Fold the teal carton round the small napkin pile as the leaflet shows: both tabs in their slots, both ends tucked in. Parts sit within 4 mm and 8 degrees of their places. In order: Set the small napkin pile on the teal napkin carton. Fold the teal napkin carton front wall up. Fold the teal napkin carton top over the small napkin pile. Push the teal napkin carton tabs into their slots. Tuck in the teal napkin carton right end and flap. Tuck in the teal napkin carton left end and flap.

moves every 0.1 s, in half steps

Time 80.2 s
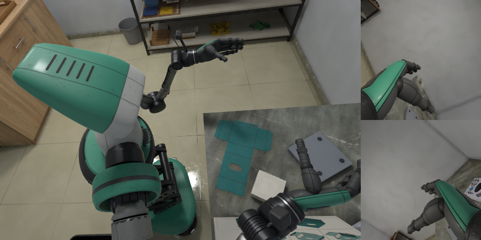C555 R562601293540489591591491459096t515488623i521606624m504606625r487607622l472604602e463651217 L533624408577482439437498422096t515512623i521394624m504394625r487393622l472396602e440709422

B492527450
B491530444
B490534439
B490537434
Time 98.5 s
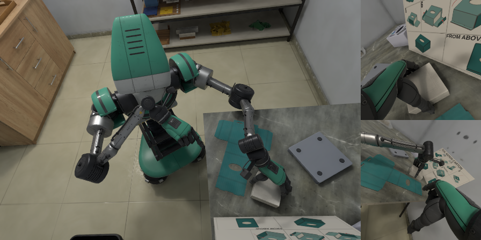C555 R486676345521597485578474443072t515488623i515606624m506544575r490540566l479539560e394671319 L556699301494598479413505549096t515513623i521400625m504401625r488404622l472401605e547687402

Rt500511502i500490502 L501488504
Rt500511501i500488501 L499478510499504498500
Rt500511499i500487495 L496468519500508500500
Rt500510494i500489491 L494466530500516500500
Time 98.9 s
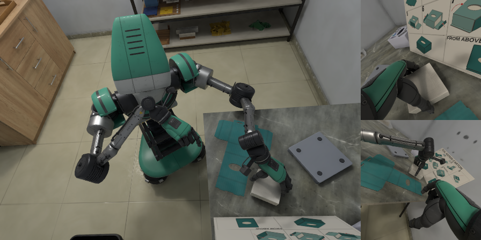C555 R486677344521597485578474443055t515499625i515593625m506544575r490540566l479539560e394671319 L556697302494598479414506550096t514512623i521400625m504401625r488404622l472399604e548686403

Rt499511488i500489484 L494470538500526500500t501496501r500503500
Rt501511484i501491487 L493476545500532500500
Rt500505490i500497492 L493478548500536500500
Rt500505493i500498497 L492482546501538502500r500503500
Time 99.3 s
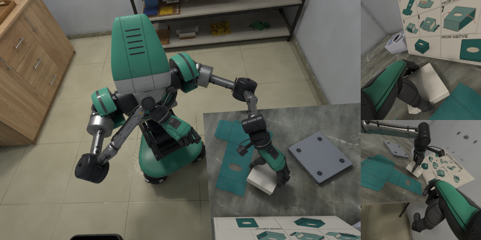C555 R486677345521597485578474443032t516514611i516578609m506544575r490540566l479539560e394671319 L554691311491598481425506566095t515512623i521401625m504402625r487404622l472399604e553686413

Rt499505499i500496499m500500499r500500499l500500499 L492486546501536502500
Rt500502498i500498500l500501500 L492492546501536502500t499496501i500503501e518500550
Rt501504498i501495499 L492498546501536502500r500504501
R503500501501500502500t501509497i501491497m500500497r500500497l500501498 L492498546501538502500
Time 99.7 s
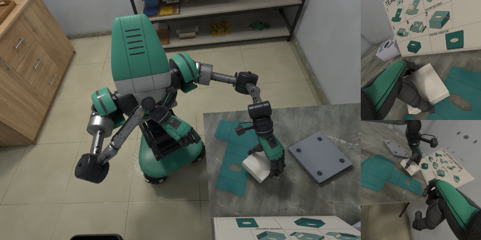C555 R486677345521597485578474443026t516518607i516575607m506544574r490540566l479539559e394672319 L552688322485598485449506586095t515512623i521401625m504402625r487405622l472399604e557687423

R508500497t501499500i500502501m500500501r500500501l500499500 L492500546501538502500
R521506489502496503500t500496501r500500501l500499501 L493500545500536500500r501502500
R539512479504492507500i499506502m500500502 L493500545500536500500
R558518472505488511500 L492500546501536502500
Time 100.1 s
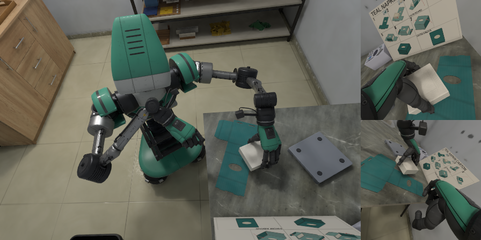C555 R490678342518597487580478445027t516518607i516576608m506544574r490540566l478539560e397672319 L550688332482598489475506597095t515512623i521401626m504402625r488405622l472399604e559688433

R574522464507484514500 L492502546501536502500r500502500
R584526460509482513500 L493502545501538502500
R585526459509482513500e556500513 L492500543501538502500
R579528460507484514500 L491502544501536502500
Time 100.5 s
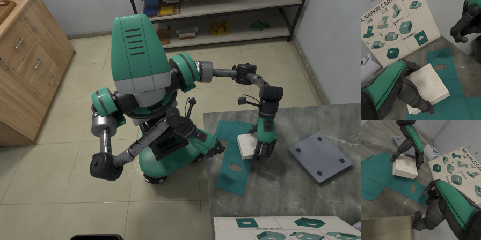C555 R507683334508600495589491455028t516517607i516576608m506544574r490540566l478539560e409673321 L548689342480598495503506600095t515512623i521401626m504402625r488405622l472399604e560689439

R573528462506486513500 L492504546501534502500
R558534472505488508500 L491508549500530500500
R540540481503492505500 L490514550500526500500
R521544491501494502500 L488520548501522502500
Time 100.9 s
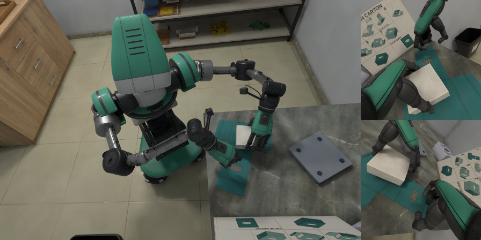C555 R519690329500600500593500462028t516517607i516576608m506544574r490540566l478539560e419675325 L547691351479598499523506597095t515512623i521401626m504402625r488405622l472399604e559689447

R507544496500498500500 L490522547501518502500
R500536500 L493520540502514499500
R498526501 L495514529502508499500
R498516501 L497508517501504502500
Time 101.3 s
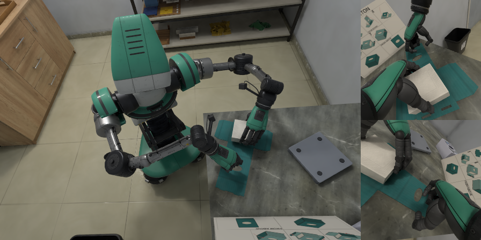C555 R521698328500600500593500463028t516517607i516576608m506544574r490540566l478539560e419679324 L545695360480598502535505593095t515512623i521401626m504402625r488405622l472399604e559687456

hold
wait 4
R500498500
hold
hold
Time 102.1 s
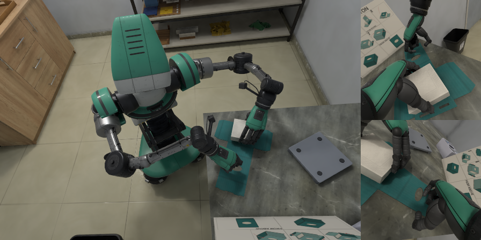C555 R521699328500600500593500463028t516517607i516576608m506544574r490540566l478539560e418679324 L545696362479598503536505593095t515512623i521401626m504402625r488405622l472399604e558687457

L501504502500506500500
L502510503500512500500
L502512503500510500500
L501512502500506500500
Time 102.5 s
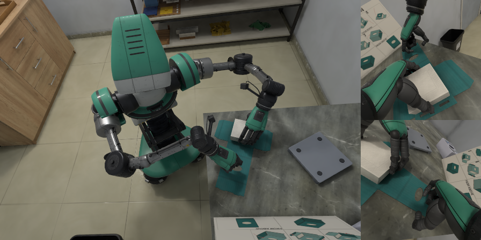C555 R521699328500600500593500463028t516517607i516576608m506544574r490540566l478539560e418679324 L545698362479598504542505591095t515512623i521401626m504402625r488405622l472399604e559688456

L501510502e499496506
L500508500e500490507
Le499498503
hold
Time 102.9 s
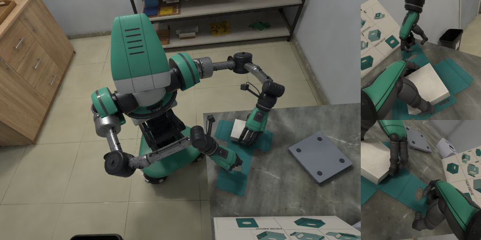C555 R520699328500600500593500463028t516517607i516576608m506544574r490540566l478539560e418679324 L545699362479598504543505590096t515512623i521401625m504402625r487405622l472399604e558687457

hold
hold
R500508500
R500520500
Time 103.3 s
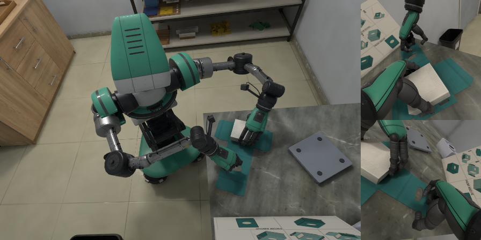C555 R521700328500600500593500463028t516517607i516576608m506544574r490540566l478539560e418679324 L545699362479598504543505590096t515513623i521401625m504402625r487405622l472399604e558687456

R502528499
R503528501
R501522502
R500518500
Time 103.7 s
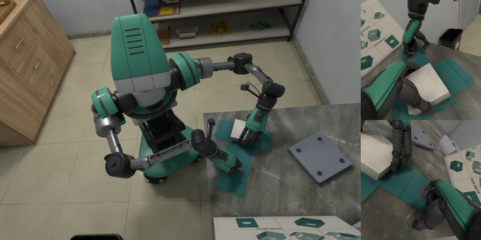C555 R521706328500600500593500463028t516517607i516576608m506544574r490540566l478539560e418683324 L545699362479598504543505590096t515513623i521401625m504402625r488405622l472399604e558687456

R500514500
R501510502
hold
hold
Rt501506500i501495501
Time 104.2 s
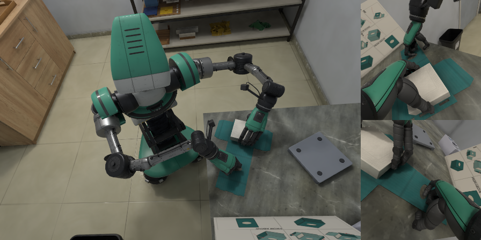C555 R521707327501600500593499463028t516517607i516576607m506544574r490540566l478539560e417684324 L545699362479598504543505590096t515512623i521401625m504402625r488405622l472399604e558687456

Rt501512500i501489501
R500504500t501509500i501493501
Rt500501499i500499499m500500499r500500499l501500499
R500502500t500502498i500499498m500500497r500500497l501500497
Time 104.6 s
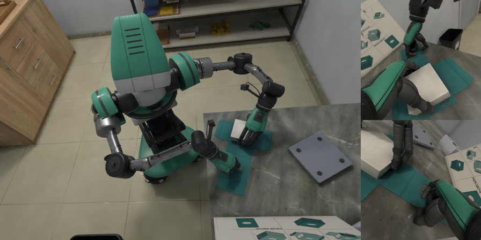C555 R521707327500600500593500463015t517526606i517568607m506544574r490540566l479539560e417684324 L545699362479598504543505590096t515512623i521401625m504402625r487405622l472399604e558687456

Rt500504498i500495498
Rt501505499i501495499m500500497r500500497l501500497
R500500500t501506499i501494499m500500497r500500497l501501497
R500502500t501504499i501496499m500500497
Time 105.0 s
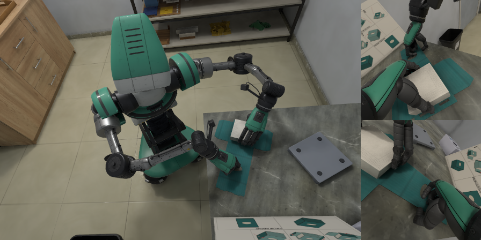C555 R521708327500600500593500463014t517527606i518567607m506544570r490540562l479539556e417684324 L545699362479598504543505590096t515512623i521401625m504402625r488405622l472399604e558687456

Rt500503499i500497500m500500497r500500497l500500498
Rt500504499i500496499m500500497l500500498
Rt500505499i500495499m500500497r500501497l500500498
Rt501506498m500500497l500501498
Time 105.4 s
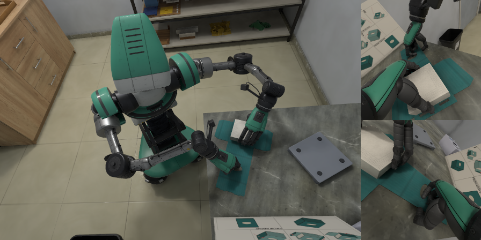C555 R521707327500600500593500463014t517527606i517567607m506544567r491540559l479540553e417684324 L545699362479598504543505590096t515512623i521401625m504402625r488405622l472399604e558687456

R500498500497500502500i501494498m500500497r499501498
R501492502491500504500t501507498i501493498m500501498r499501499l500501499
R502482503481500508500t501506498i501494498m500501498r499501499l500501499
R502472506473500510500t501504499i501496499r500501499
